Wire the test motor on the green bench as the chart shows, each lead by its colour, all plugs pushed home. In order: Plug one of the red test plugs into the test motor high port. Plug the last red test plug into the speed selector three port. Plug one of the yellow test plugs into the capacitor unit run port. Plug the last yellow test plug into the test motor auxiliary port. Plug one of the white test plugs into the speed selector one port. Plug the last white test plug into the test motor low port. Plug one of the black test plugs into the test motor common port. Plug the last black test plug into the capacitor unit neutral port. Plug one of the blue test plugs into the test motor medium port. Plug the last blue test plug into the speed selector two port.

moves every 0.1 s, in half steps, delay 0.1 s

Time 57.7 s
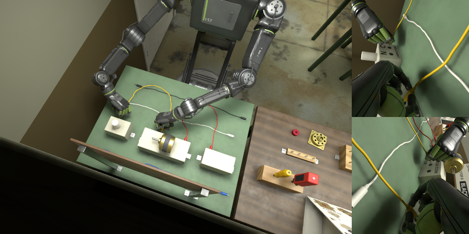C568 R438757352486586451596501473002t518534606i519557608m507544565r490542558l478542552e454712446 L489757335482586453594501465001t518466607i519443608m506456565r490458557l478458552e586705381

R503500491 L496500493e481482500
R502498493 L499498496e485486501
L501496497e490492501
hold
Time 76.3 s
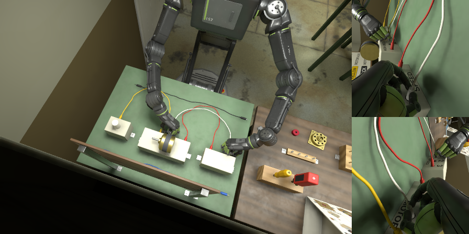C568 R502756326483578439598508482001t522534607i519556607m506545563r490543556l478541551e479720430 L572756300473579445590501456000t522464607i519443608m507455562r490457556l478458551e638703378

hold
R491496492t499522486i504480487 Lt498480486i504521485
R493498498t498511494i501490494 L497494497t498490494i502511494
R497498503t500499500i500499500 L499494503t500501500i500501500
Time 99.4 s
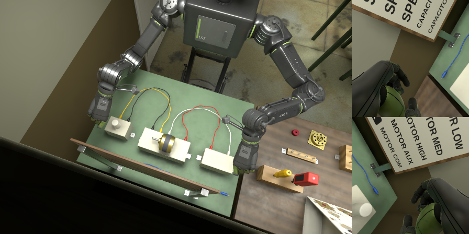C568 R429706330457590505490501401014t517527607i517567608m507544574r490540566l479539559e453711407 L573706280536591478551500586013t518473607i517433608m507457574r490460566l479461559e636676345

R501530502e501530497 L501530502e496532499
R501540502e501542497 L499540504e497542499
R501538502e499542498 L499538504e497544499
R501532502e499536496 L501532502e496538499
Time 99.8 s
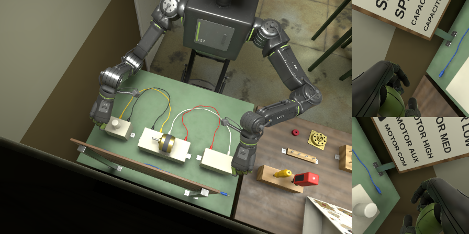C568 R429713329457590505490501401014t517527607i517567608m507544574r490540566l479539559e453719407 L573713280536591478551500586013t518473607i517433608m507457574r490460566l479461559e636684345

R501516502e501520497 L501516502e496522499
hold
hold
L501500502
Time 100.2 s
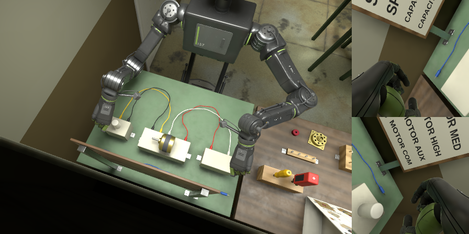C568 R429716329457590505490501401014t517527607i517567608m507544574r490540566l479539559e453722407 L573716280536591478551500586013t518473607i517433608m507457574r490460566l479461559e636687345

hold
hold
R497504497500502500500 L497504492500498500500
R492510488499506498500 L493510479501496502500
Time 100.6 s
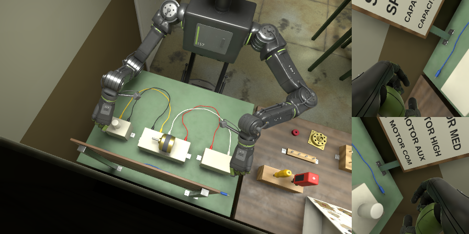C568 R429717329457590506489501401014t517527607i517567608m507544574r490540566l479539559e453722407 L572717280536591479551500586013t518473607i517433608m507457574r490460566l479461559e635687345

R485518473499510498500 L489518461501492502500
R479524461499512498500 L485526448501488502500
R476532453499514496500 L481534437501486504500
R473536450497516497500 L480538429501484504500
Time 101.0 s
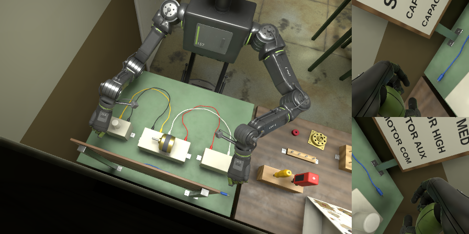C568 R426721322459591509482501402014t517527607i517567608m507544574r490540566l479539559e455720404 L570722271536592482545500589013t518473607i517433608m507457574r490460566l479461559e629689342

R473546452497516497500 L482546432501484504500
R478558459497514497500 L483560442499488504500
R484572472497510499500 L489574460499492503500
R492582484498506501500i500499500 L494582477498494501500
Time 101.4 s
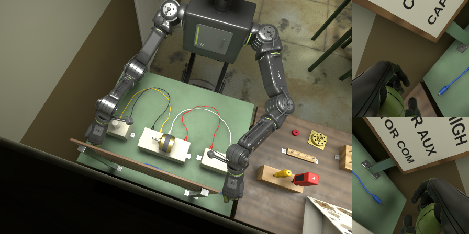C568 R420732312463592512472501404014t517527607i517567608m507544574r490540566l479539559e458717399 L566734257535593488536499593013t518473607i517433608m507457574r490460566l479461559e614692340

R498582494 L497582492
R501572502 L500574500e485526505
R501558504 L503558503e491520505
R501544504 L503540503
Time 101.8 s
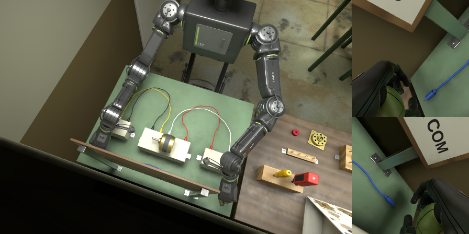C568 R419751311463592512470501405013t517527607i517566608m507544574r490540566l479539559e461723400 L565752255535593488534499594013t518473607i517433608m507457574r490460566l479461559e608699341

R503524501 L499524503
L501508502
hold
hold
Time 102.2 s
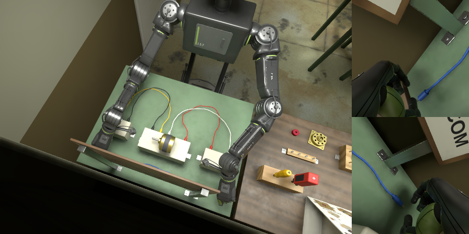C568 R420754310463592512470500405013t517527607i517566608m507544574r490540566l479539559e461724401 L565755255535593488534500594013t518473607i517433608m507457574r490460566l479461559e607701341

hold
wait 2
R501496502e484488501
Re472480505
Re470478506
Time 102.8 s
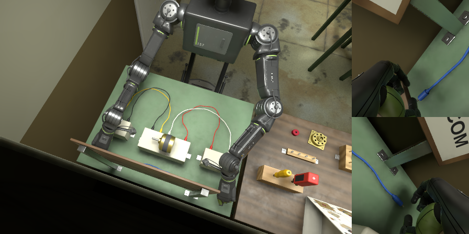C568 R420754310463592512470500405013t517527607i517566608m507544574r490540566l479539559e460723401 L565755255535593488534500594013t518473607i517433608m507457574r490460566l479461559e607701341

R499494503e472478505
Re474478504
hold
R501496502499502498500
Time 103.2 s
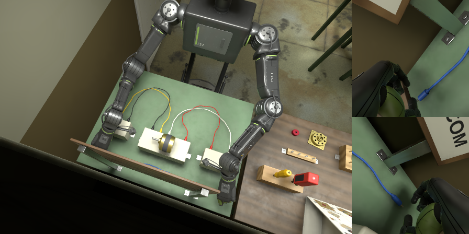C568 R419754311462592512470500405013t517527607i517566608m507544574r490540566l479539559e453719404 L565755255535593488534500594013t518473607i517433608m507457574r490460566l479461559e607701341

hold
hold
R506508494 L501508504
R509522484 L501520504
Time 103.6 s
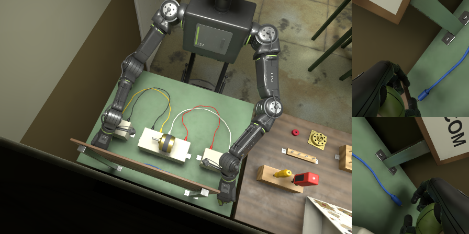C568 R419754311463592512469501405013t517527607i517566608m507544574r490540566l479539559e454719403 L565755255535593488534500594013t518473607i517433608m507457574r490460566l479461559e607701341

R511532477 L501532504
R511534475498498501500 L503534503
R509530482 L504532505498498501500
R504526494 L502526506
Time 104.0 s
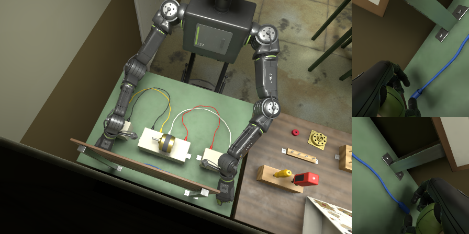C568 R421760306463592512470500405013t517527607i517566608m507544574r490540566l479539559e458718399 L565761255535593488534500594013t518473607i517433608m507457574r490460566l479461559e606703342

R503516501 L499516504
R503510501 L501510502
R501504502
L501504504
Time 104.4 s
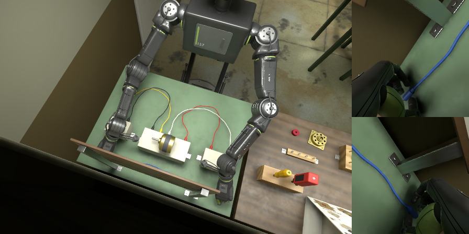C568 R422764304463592511470500405013t517527607i517566607m507544574r490540566l479539559e460718398 L565766255534593487533501594013t517473606i517434607m507457574r490460566l479461559e605705343

hold
Ri500501501
Rt500505500i500496501 Lt500495500i500504501
L501502504
R501500504i500495500 L501500504i500504501
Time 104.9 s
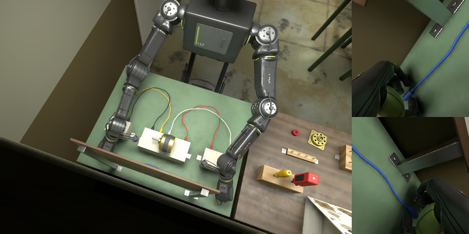C568 R422764304463592511470499405010t517529607i517565608m507544574r490540566l479539559e460718398 L565765255534593487533501594010t517471606i517435607m507457574r490460566l479461559e605705343

Rt500502500i501495500 Li500505500
Ri501495500 Lt500499500i500505500
Rt500502500i500495501 Lt500499500i500505500
Rt500503500i500496501 Lt500497500i500504500
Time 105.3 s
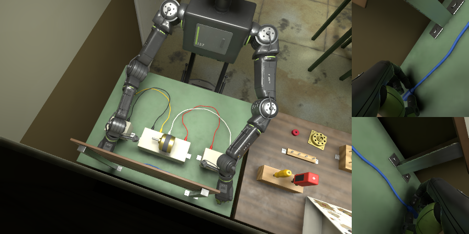C568 R422764304463592511470499405004t517533607i519559607m507544574r490540566l479539559e459718398 L565765255534593487533501594004t517467606i518440607m507457574r490460566l479461559e605705343

Rt500502500i500500501 Lt500497500i500504501
Rt500501498i500498498 Lt500501500i500501500
Rt501504497i501495497m500500497r500500497l500501498 Lt501498498i501502498m500500499r500500499l500500499
Rt501506496i501493496l501500497 Lt501495497i501505497m500500497r500500497l500500497
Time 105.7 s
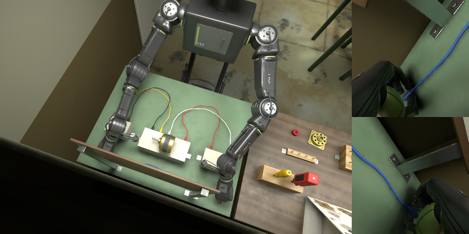C568 R422764304463592511470500405002t517534606i518558607m507544574r490540566l479539559e459718398 L565765255534593487533501594002t517467607i518442608m507457574r490460566l479461559e605705343

Rm500500497r500500497l501501497 Lt501493496i501506497l501500497
Rt500507497i501493497m500500497r500500497l501501497 Lm500500497r500500497
R501498504m500500497r500500497 L503498503t500493497i501507497m500500497r500500497l501499498
R501490504m500500497r500500497l500500498 L503490503m500500497l501500498
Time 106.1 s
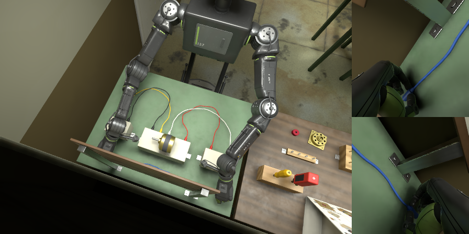C568 R422765304463592511470500405001t518534606i519557607m507544570r490540562l479540555e459718398 L565766255534593487533501594001t518465605i519443607m507457571r490460562l479461556e605705343

R501480504m500500497r500501497l500500498 L501478504m500500497r500500497l500500498
R503466508t501504498i501495497m500500497l500500498 L499460503t501494498i501506498m500500497l500500498
R506456513t501502499i501497498m500500497r500501498l500501498e482494510 L499446503t501497499i501504499m500500497r500499497l500500498
R508442525m500501498r500501499l500501499 L501432502t501498499i501503499m500500497l500499498
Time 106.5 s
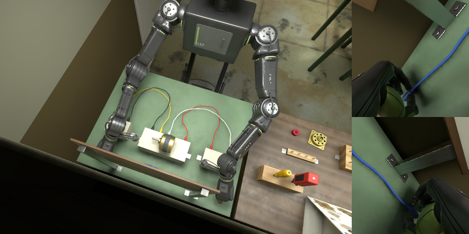C568 R422760305463592511470500405001t518534606i519557607m507544566r490541558l479540553e457718400 L565760255535593487533501594001t517466606i518443608m507456567r490460559l479460554e607703342

R510426530t500502499r500501499 L499422503m500499498l500499499
R514414535i500496499 L499416503t500497499i500503498r500498500l500499500
R514408535t500503498i501495498 L501414502m500499500e503458491
R513404534502498499500t500504498m500500499r499501499l500501500 L501412502500504500500e506456492
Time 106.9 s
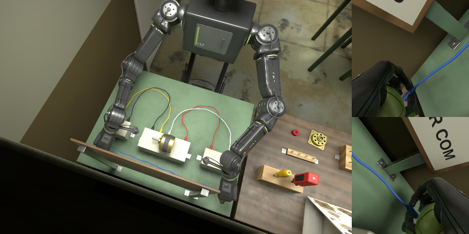C568 R424747311463592511470499405002t518534606i519557607m507545564r490542557l478541552e452718404 L565746255535593487533501594001t518466606i519443608m507456564r490459558l478459552e609698341

R512398530502494499500t500505498i501494497 L499408503500508500500e504458492
R506394519501484502500t500506497i501493496l500501499 L501404502500516500500e508456493
R503394509501474502500t500507497 L502398506500524500500e515456495
R505398515501468502500 L507402521499530498500
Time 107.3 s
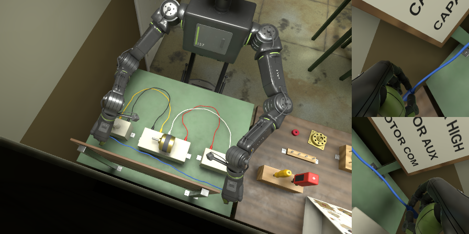C568 R426724317461592508478500402002t518534606i519557608m507545563r489543557l478542551e446711405 L565725255534593484541501591002t518466606i518443608m507455564r490458558l478459553e613686339

R510410530501466502500t500504498i500495497m500500499r500501499 L513412540499532498500
R517438551500470500500t500502499i500497498 L522438566500528500500m500500501
R523464568500476500500t500503499i500496498m499500500l501499501 L530464589500524500500t500496498i501504498m499500500r500500499
R525486576500480500500t500504498i501495497 L534488601502522499500t500495498i501505497m500500499l500499499
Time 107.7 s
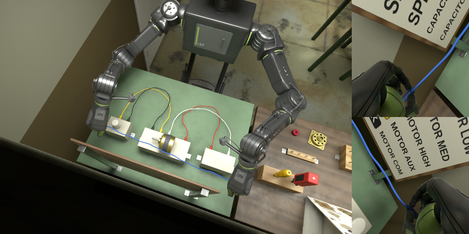C568 R428709322459591501499500400002t518534606i518557608m507545563r490543556l478542551e442707408 L567709262530592477558501581002t518466606i518443608m507455565r490458558l478459553e624683340

R525496576502480499500i501494497 L534496601502520499500i501506497r500499498
R525500576502482499500t500505498 L534500601503518501500t500494497i501506496e580504539
R525502576501482497500t501506497i502493496m501500500l500501499 L534502602503516501500t501493497i502507496m500500499e578498544
R526502578501482497500 L534504602502518499500l500500499
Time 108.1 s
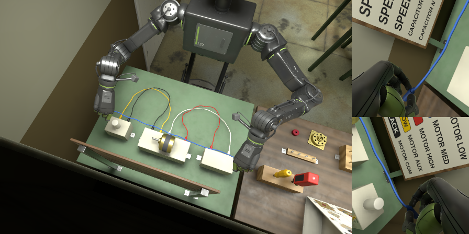C568 R434708338459591495514501401002t518534606i519557608m506545563r490543556l478541551e437712420 L574707283527592472570501571001t518466606i519443608m507455564r490457556l478458552e643685348

R531504574500480500500t501508497i502492496 L531504599502520499500t500492497i501508496
R551518563500476500500 L523518594502524499500
R571532548501472502500i500492496 L515534582500528500500
R583544527501470502500 L504546562499530498500
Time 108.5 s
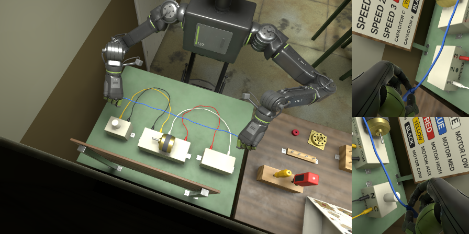C568 R443711354461591487532500405001t518535606i520556608m507545563r490543556l478542551e434717435 L580710306522592467582501558001t517465606i518443608m507455563r490457556l478458551e660685361

R589550513501470502500 L496552546499530498500
R590552506499470503500t500506497i501493496 L494552538497530499500t501494497i501507496
R590552506499470503500t500504498i501495497 L494552538497530499500t501496498i501505497
R591550508499468503500t500503499r500499501l501499501 L492550540497532499500t501497499i501504498r499500501l501500501
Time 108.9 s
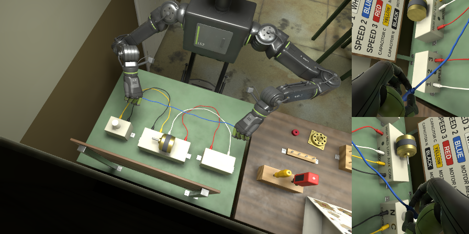C568 R462722356462590478552501415001t518534606i518557608m507545563r490543556l478542551e438724437 L580721315515591461592501538001t517465606i518443608m507455563r490457556l478458551e666687368

R590550506497468503500m500500501 L491550537496532499500m500500501
R589550496496468501500i501496498r500499501l501499502 L490550527496532499500t500497499m500500502r500501501
R589548483496468501500m500500502r500500501 L485548518496532501500r500501501l500501501
R585548470497466503500t500504498 L480548504496532501500
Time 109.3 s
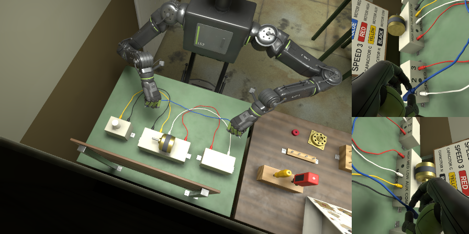C568 R482733355467589468571501430002t518534607i519556608m507545564r490542557l479541552e444731436 L577732322506589455599501515002t518466607i519443608m507455564r490457557l478458552e669689372

R582546462497466503500 L477546495496534499500t500496498
R578544457496468501500t501505498i501495497m500500499l500500499 L476544491496534499500
R580544456494466502500i501494497r500500499 L473542490494534502500i501505497
R578542457494466502500t501506497i501493496m500500498l500501499e545522464 L473542490494534502500t501495498i501506497m500500499r500499499l501499499e481514481
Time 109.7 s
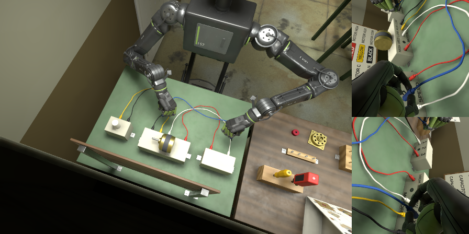C568 R500743346474587459586501449002t518534607i519556608m507545564r490542558l478541552e452736428 L572742320495588452600501491001t517466606i519443608m507455565r490458558l478459552e666693369

R575542458494468500500t500507497r500501499 L475542489494532502500t501494497i501506496
R555542456496476499500t500508496i501492495r500501499 L478540480496524501500t501495498i501505497m500500498
R530538456496484501500 L481540475498516501500t501494498i501506497r500500499
R509530463498492501500 L483530474t500497499i500504498
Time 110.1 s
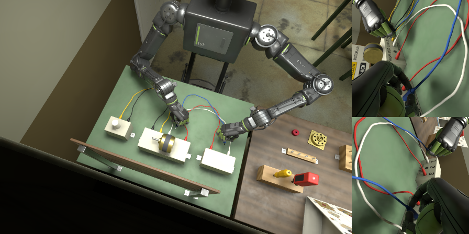C568 R514752336482586452595501468002t517534606i519556608m507545563r490543556l478542551e459738421 L567752316484586452596502471001t518466606i519444608m507455563r490457557l478458551e661697364

R496522474 L488520477m500500501
R492514484t501507497i502493496 L492512484i501504498r500500501l500500501
R494508489t500504498i501495497 L494508489m500500502
Rt501503499i501496498m500500501 L497504497500502500500
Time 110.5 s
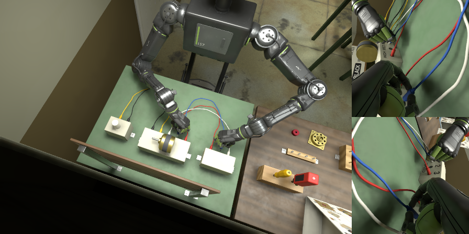C568 R514757330483585451595501470002t518534606i519556608m507545563r490543556l478542551e461738419 L564756311483586452595502469002t518466607i519443608m507455564r490457557l478458552e658700362

R498500501t500503499r500499501
Rl501499501
Rm500500501 L499496503
hold
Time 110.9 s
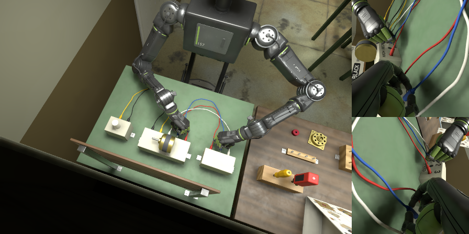C568 R514757330483585451595501470002t518534607i519556608m507545564r490542557l478541552e461738419 L564757311483586452595502468002t518466607i519443608m507455565r490457557l478458552e658700362

hold
L498496501
hold
hold
hold
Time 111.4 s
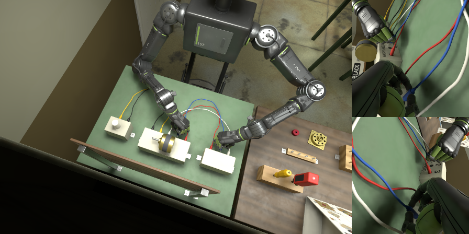C568 R514757330483585451595501470002t517534607i519556608m507545565r490542557l479541552e461738419 L564757311483586452595502468002t518466607i519443608m507455565r490457557l478458552e657700362

R495498497499498498500 L497500497497502499500
R491500492 L493502492497504499500
R492502490 L490502489
R498502488t500504498m500500501 L490502489
R499502490 L491500492
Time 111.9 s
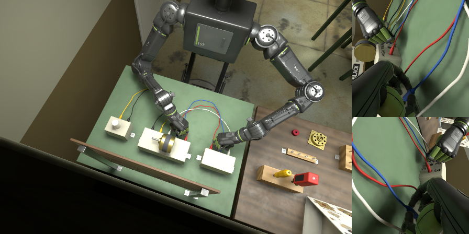C568 R513758328484586451596501471002t517534607i519556608m507545565r490542557l479541552e460738418 L563758309482586452594501466002t518466607i519443608m507455565r490457557l478458552e656701361

R498500494 L494498496
R499498498496500501500 L497496497494500502500
R497494499491500503500 L497494499491500503500t500495498
R498494501487500504500 L497492499489500504500t500494497i501505497m500500499
